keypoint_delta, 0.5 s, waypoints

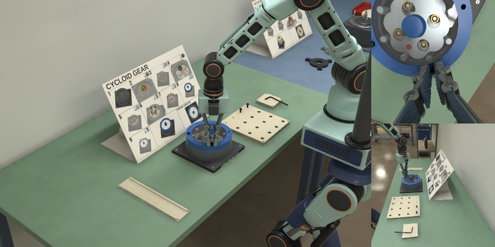R 87 981 1398, 0 100 -1, 100 0 0, 9. Base. Camera 1064, 0 55 84, 100 0 0

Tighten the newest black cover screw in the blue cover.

R501498499520501521477501484 B500500500
